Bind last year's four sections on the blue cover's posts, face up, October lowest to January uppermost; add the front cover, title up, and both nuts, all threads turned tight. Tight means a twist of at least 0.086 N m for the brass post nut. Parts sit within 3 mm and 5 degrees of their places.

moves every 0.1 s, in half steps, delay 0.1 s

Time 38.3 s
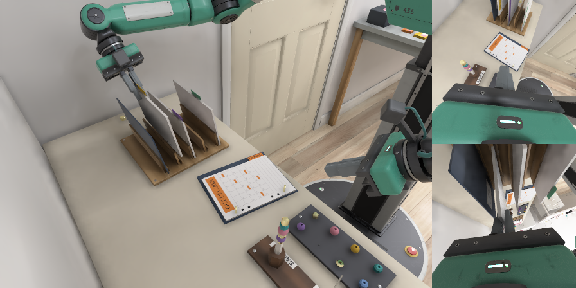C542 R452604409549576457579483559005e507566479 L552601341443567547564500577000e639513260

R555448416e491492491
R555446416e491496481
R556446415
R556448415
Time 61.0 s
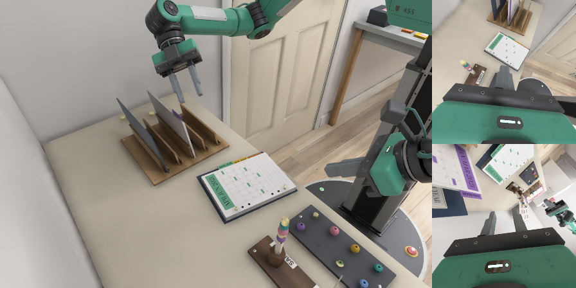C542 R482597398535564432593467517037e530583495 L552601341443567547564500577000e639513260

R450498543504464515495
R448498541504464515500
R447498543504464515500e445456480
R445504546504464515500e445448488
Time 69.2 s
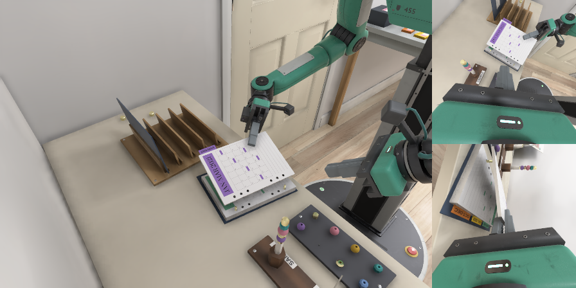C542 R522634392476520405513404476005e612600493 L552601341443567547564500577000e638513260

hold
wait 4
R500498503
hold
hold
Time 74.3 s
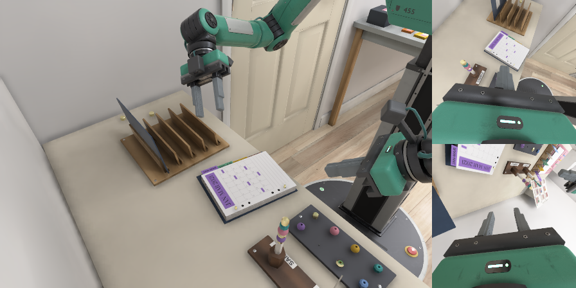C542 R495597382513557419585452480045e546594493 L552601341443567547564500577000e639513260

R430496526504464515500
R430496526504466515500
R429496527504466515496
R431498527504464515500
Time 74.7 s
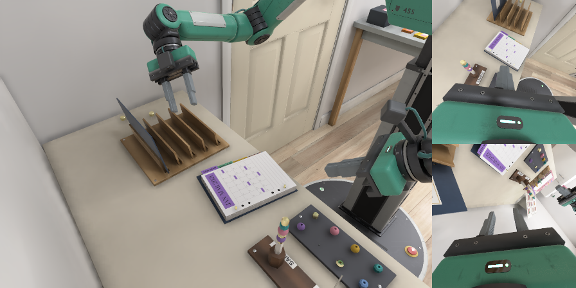C542 R479596387527561426592462502041e531587489 L552601341443567547564500577000e639513260

R430496529504464515500
R431496527504464515500
R430496529504466515496
R429498527504466515500
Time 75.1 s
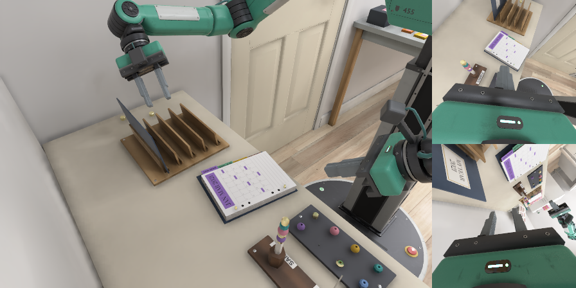C542 R464596392539566436592471526037e517578482 L552601341443567547564500577000e639513260

R429500530504464515500
R427504534504464515500
R429512537504468515497
R440524546503476512500
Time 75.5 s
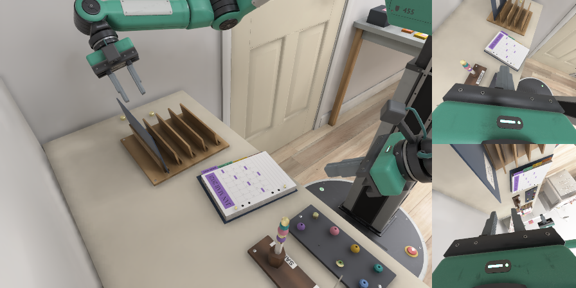C542 R446597400548573451583480551030e502564469 L552601341443567547564500577000e639513260

R455536549503484507500
R471538543
R484532533
R494518518
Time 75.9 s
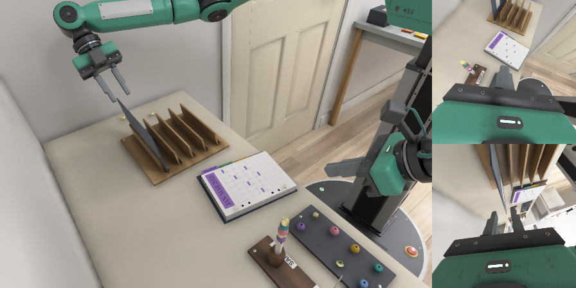C542 R437604409550575456579482559030e498558464 L552601341443567547564500577000e639513260

hold
R504498501500500503500
hold
hold
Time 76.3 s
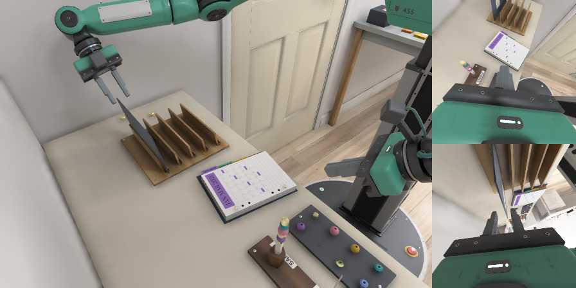C542 R436606410549575456579483559030e498558464 L552601341443567547564500577000e639513260

hold
hold
R504496498
R505496496
hold
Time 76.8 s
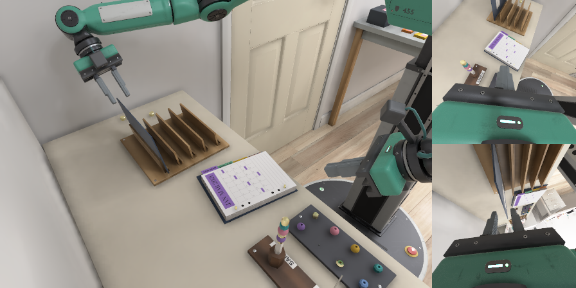C542 R436606410549575456579483559030e498559464 L552601341443567547564500577000e639513260

hold
hold
R506514502
R508534506501500498500
R510548507
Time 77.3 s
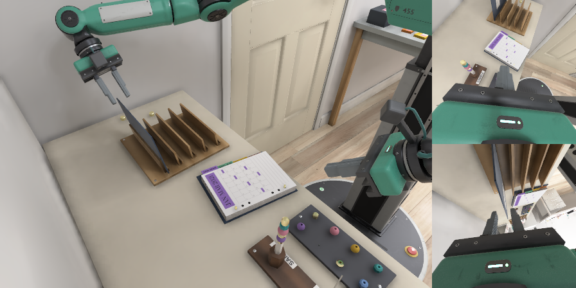C542 R437608410549575456579483559030e499559464 L552601341443567547564500577000e639513260

R508550506
R509546504502500501500
R509536504
R508520503
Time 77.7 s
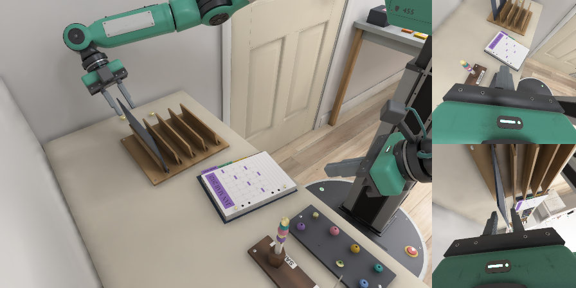C542 R438618411550575457579482559030e499561462 L552601341443567547564500577000e639513260

hold
hold
R504496501500500500470
hold
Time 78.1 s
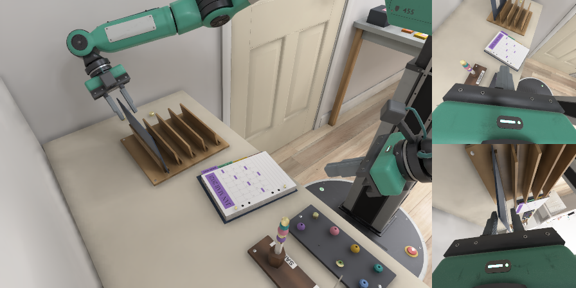C542 R438621412549576457579482559030e500562461 L552601341443567547564500577000e639513260

hold
hold
hold
hold
R502476497
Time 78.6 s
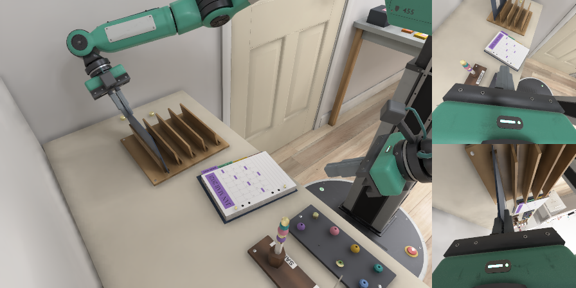C542 R438621412550576457579482559002e500562461 L552601341443567547564500577000e639513260

R500454493
R504430478
R514418461
R532422439
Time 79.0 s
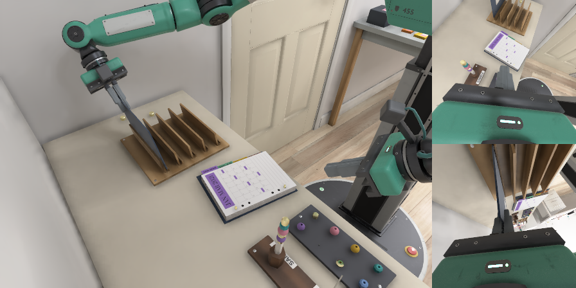C542 R438613410549576457579482559002e499561463 L552601341443567547564500577000e639513260

R548438423
R555446414e507514490
R555448414e499498492
R553446415e496496485
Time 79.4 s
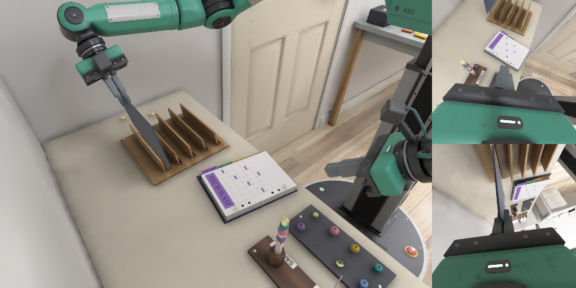C542 R446600395549576457579482559002e501564463 L552601341443567547564500577000e639513260

R555446416e497502473
R556450415
R558450416500502497500e496498468
R569462431497510490500e502504494
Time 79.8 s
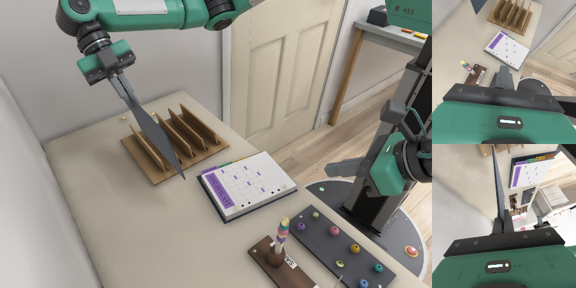C542 R457589378549576457579482559002e501564460 L552601341443567547564500577000e639513260

R577476454494518484500e516522516
R576498483494526478500
R569510507495528477500
R562520520493530475500
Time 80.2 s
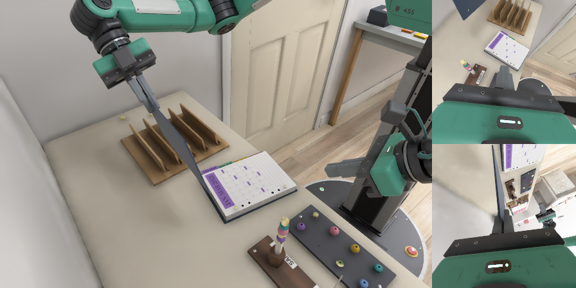C542 R471584367551570450583476550002e504568463 L552601341443567548564500577000e639513260

R560522523493530475500
R559524525493530475500
R560524523495530477500
R558524522495530477500
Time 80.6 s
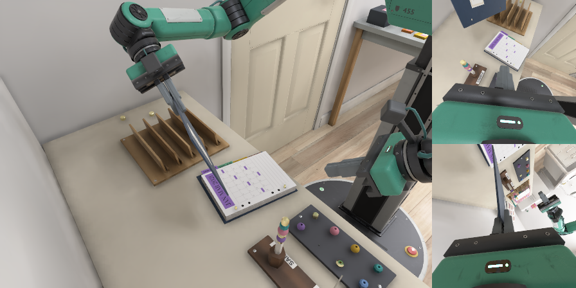C542 R485590372549557434587461530002e518580481 L552601341443567547564500577000e639513260

R557524524495530477500
R557524524493528475500
R557522524493528475500
R557522524492530477500
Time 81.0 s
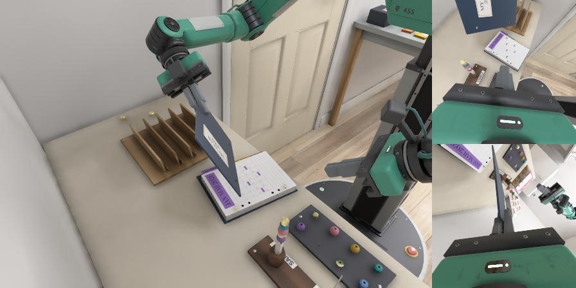C542 R495595376543548423584449515002e529585491 L552601341443567547564500577000e639513260

R557524524494530478500
R557524524495528477500
R557524524495528477500
R557526524493530475500
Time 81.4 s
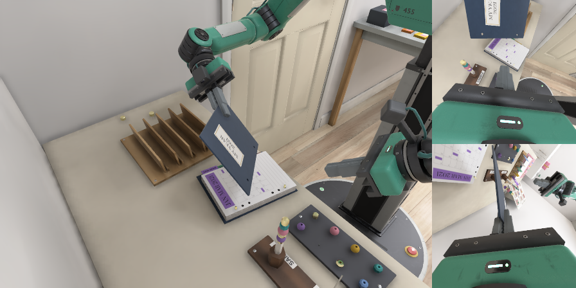C542 R508600382531537412575433498002e551590504 L552601341443567547564500577000e639513260

R557526524492530477500
R554524524492530477500
R551526525495528477500
R549530525495528477500
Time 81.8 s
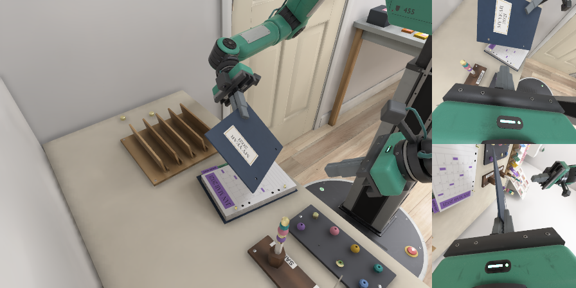C542 R517605386518529406562423488002e568592510 L552601341443567547564500577000e638513260

R541534522495530477500
R532540518493530475500
R521546515492530477500
R508556513494530478500
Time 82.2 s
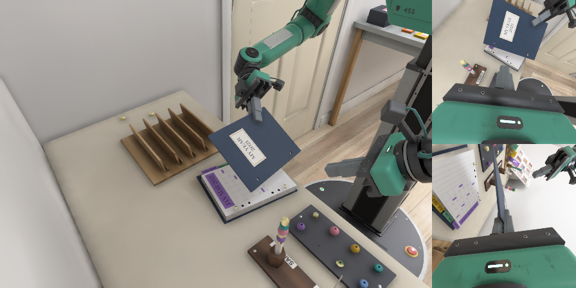C542 R525613391502524403544413480002e588592512 L552601341443567547564500577000e638513260

R496564509495530477500
R485566507495528477500
R482566504495528479500
R485552504496522485500
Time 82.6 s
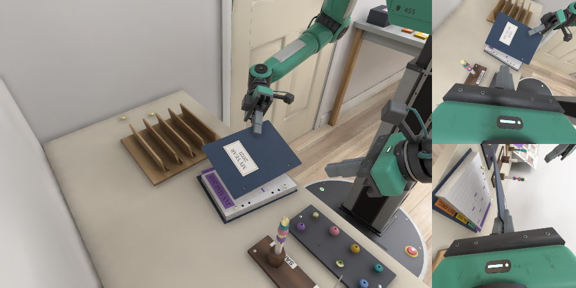C542 R525625393485520403524406476002e602595506 L552601341443567547564500577000e638513260

R490534503498514489500
R496516502499506494500
hold
hold
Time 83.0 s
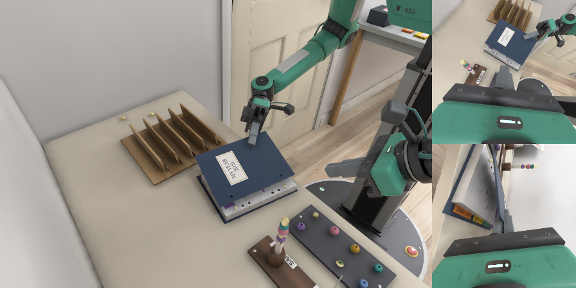C542 R522634393476520405513404476002e607597500 L552601341443567547564500577000e638513260

hold
R502498501
hold
R500500503
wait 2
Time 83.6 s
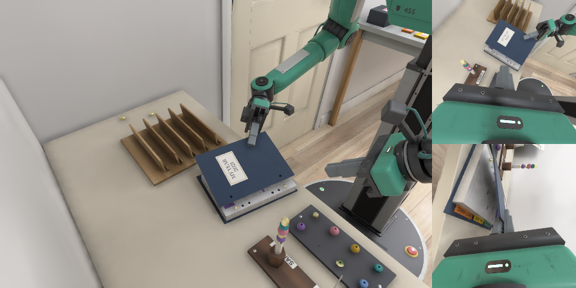C542 R522634393476520405513404476002e607597500 L552601341443567547564500577000e638513260

hold
R506500492498502499500
R512504484
R515506479
R514506481499500502500
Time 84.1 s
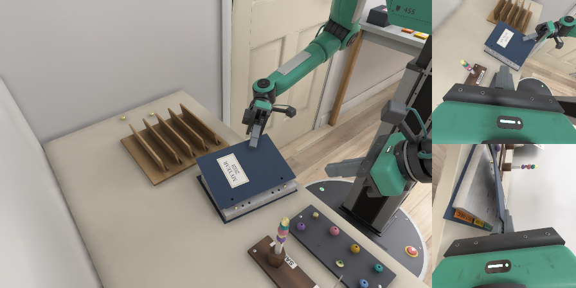C542 R524635391475520405512404476002e608598499 L552601341443567547564500577000e638513260

R509504487
R504504495
R502506501
R500510503
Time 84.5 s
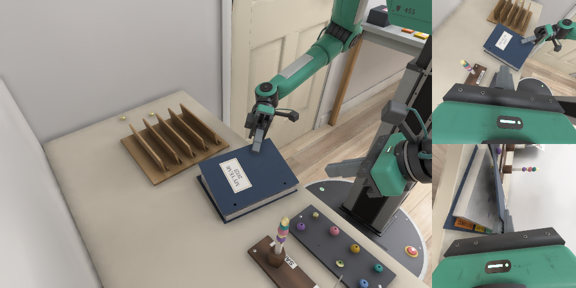C542 R525637389475520405512404477002e609599497 L552601341443567547564500577000e638513260

R502510501
R502510501
hold
hold
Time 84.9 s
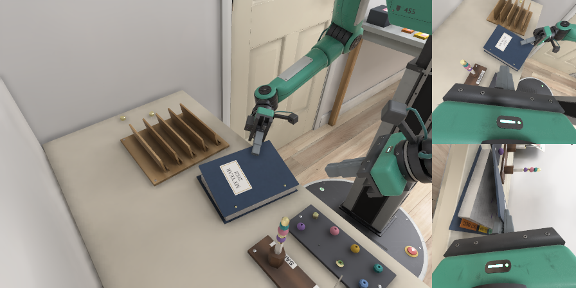C542 R525639388475519405513403477002e609600495 L552601341443567547564500577000e638513260

hold
hold
hold
R500498503506500502518
R500496503511500505533
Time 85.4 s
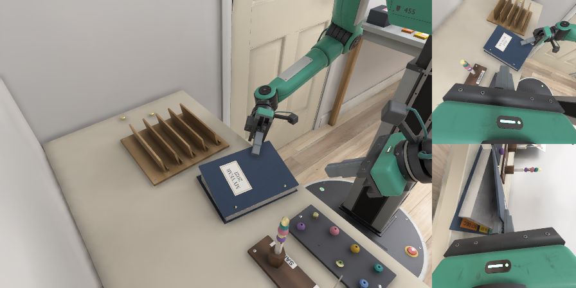C542 R525639388475521405513404476011e608599496 L552601341443567547564500577000e638513260

R500498503519500508500
R500502503523500512511
R503502502527500514500
R503504502528500515500
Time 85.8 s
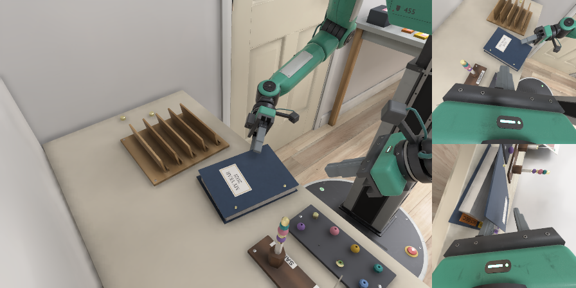C542 R525639389474531409519409463043e605598501 L552601341443567547564500577000e638513260

R502502511525500513500
R501500523520500510500
R503498534517500507500
R508490537514500508500
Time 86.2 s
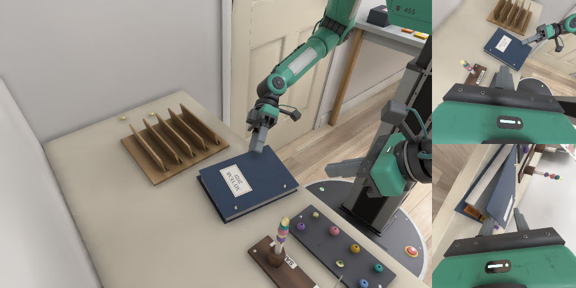C542 R525639392470544415526418448043e604596504 L552601341443567547564500577000e638513260

R517464532516500509500
R525436523517500507500
R517420517512506501500
R503420517501514491500
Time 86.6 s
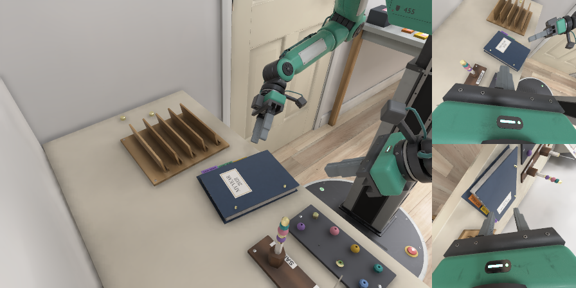C542 R528631398468552421530426439043e613593505 L552601341443567547564500577000e638513260

R481444523490520483500
R461470531484522478500
R447486536483524476500e489512487
R443492538483524476500e487514483
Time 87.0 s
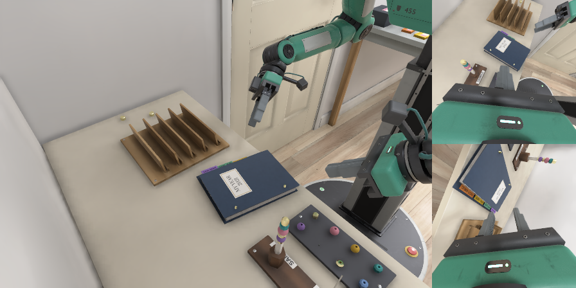C542 R523621403463551422511420442043e618593502 L553601341443567547564500577000e638513260

R443496538483524476500
R445498539481524474500
R444498541481526474500
R444498541483526476500
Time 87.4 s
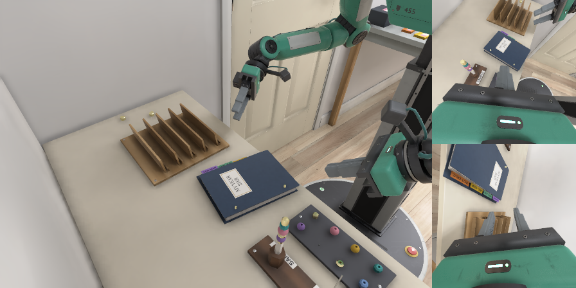C542 R511620411459549423486413452043e615595499 L552601341443567547564500577000e638513260

R442498540483526476500
R444496541483524476500
R444496541483524476500
R444498541483526476500
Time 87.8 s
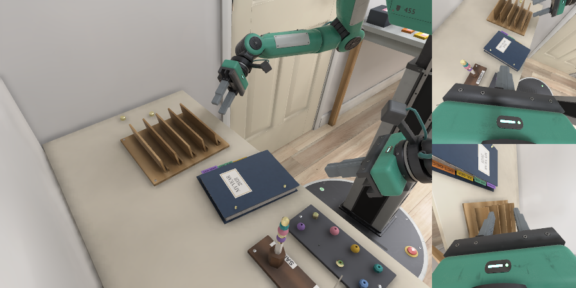C542 R497620420454547425460413470043e609599496 L552601341443567547564500577000e638513260

R444498541483526476500
R445498539483526476500
R444498541483524476500
R444498541482524477497
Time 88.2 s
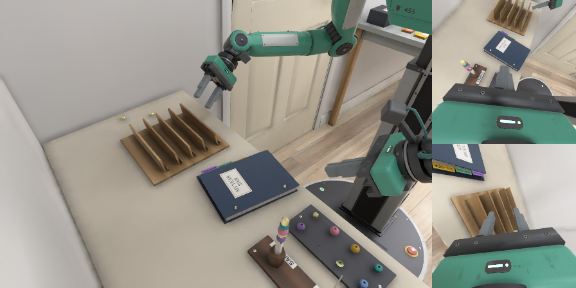C542 R485620429449547428441420490043e603602493 L552601341443567547564500577000e638513260

R444498541483524476497e464516479
R445498539483526476500e462514478
R445498539483526476500e458512482
R445498542483526476500
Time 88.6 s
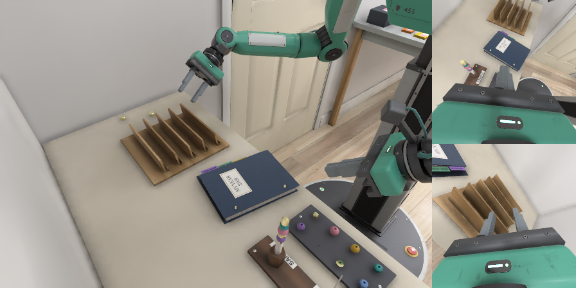C542 R475620436446547431429430508040e597604490 L552601341443567547564500577000e638513260

R445498542483524476500
R445498542483524476500
R445498539483524476500
R445498539483526476500
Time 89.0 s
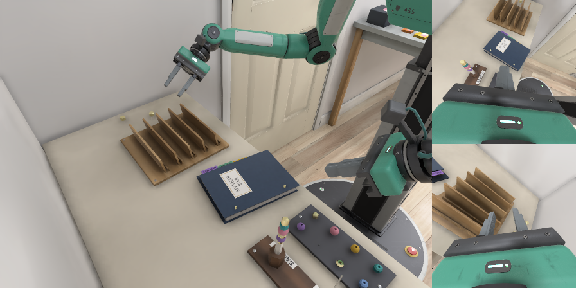C542 R463620444443549434421447529040e587606488 L552601341443567547564500577000e638513260

R446498540483526476500
R446500540483526476500
R449504540483524476500
R452510537483524476500
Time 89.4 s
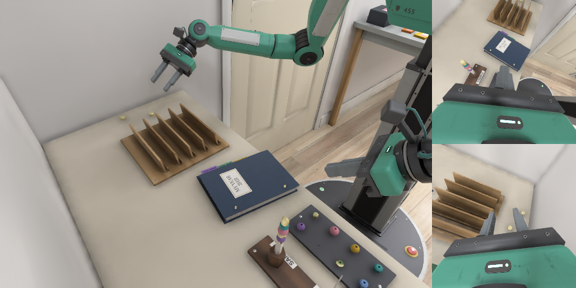C542 R450621453440552439420469552040e575606486 L552601341443567547564500577000e638513260

R457520533483524476500
R465534529483524476500
R478552521485522477500
R490566510487520481500
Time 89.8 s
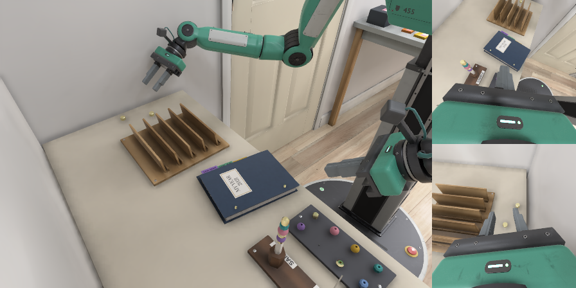C542 R442629459440556442426491567040e567605483 L552601341443567547564500577000e638513260

R499562504491516486500
R502548501494512491500
R503524500496506495500
R503508500
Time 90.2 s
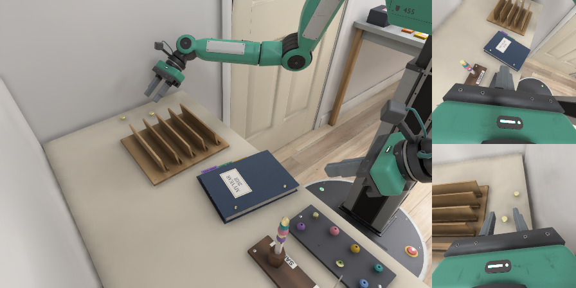C542 R441639459440557444432500573040e567606479 L552601341443567547564500577000e638513260

hold
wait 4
R503496500
hold
hold
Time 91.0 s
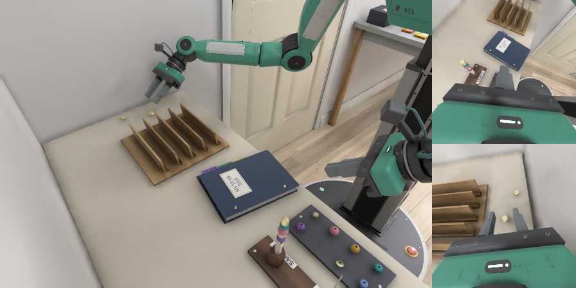C542 R441639459440557444432500573040e567607479 L552601341443567547564500577000e638513260

hold
R497514493500500500497
R493532485500500500494
R491544481
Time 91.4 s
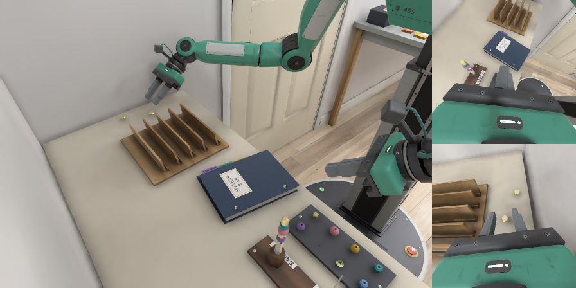C542 R441641459440557444432500573034e566607478 L552601341443567547564500577000e638513260

R493544485
R496538492
R501528498
R502514501
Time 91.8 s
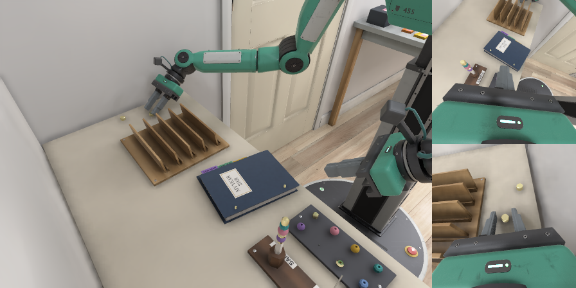C542 R439650456440557444432500573034e564607475 L552601341443567547564500577000e638513260

R502504501
hold
R503498500502500501480
hold
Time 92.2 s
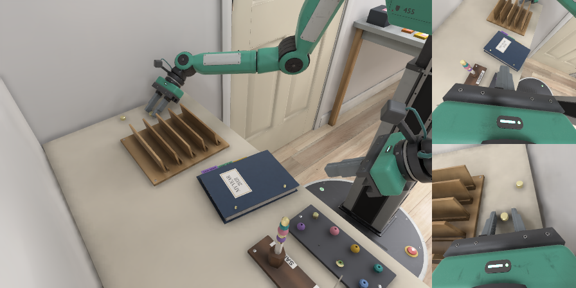C542 R439652456440557444432500573034e563607475 L552601341443567547564500577000e639513260

R503498500500500500500
hold
hold
R502496501500500500495
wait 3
R503476500
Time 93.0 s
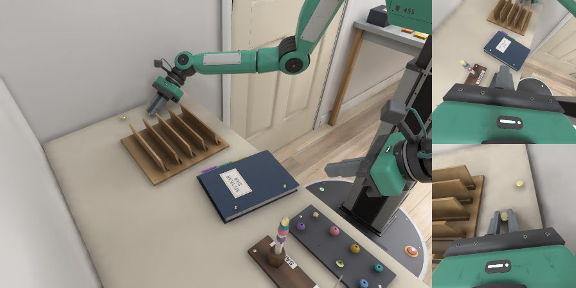C542 R439652456440557444432500573017e564607475 L552601341443567547564500577000e638513260

R501452498500498500500
R501422498500496500500
R505402496500494500500
R514392483500492500500
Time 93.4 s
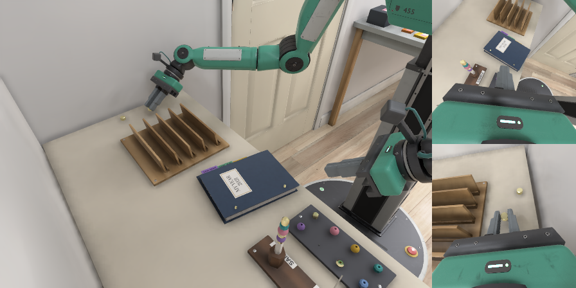C542 R439640456441558443431500572017e564606478 L552601341443567547564500577000e638513260

R527398465499490502500
R545422441499488502500
R559452422500486500500
R568478409498486499500
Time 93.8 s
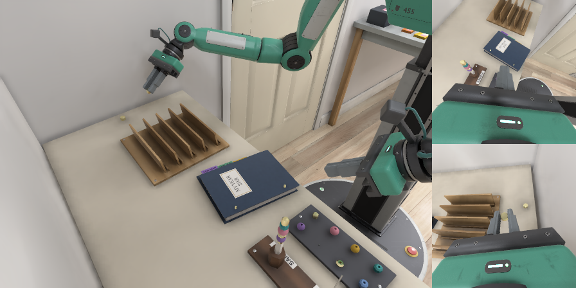C542 R446622447445558440426500567017e569607478 L552601341443567547564500577000e638513260

R570492405498488499500
R572500407500488500500
R572500407500488500500
R572498407499486502500e544508473
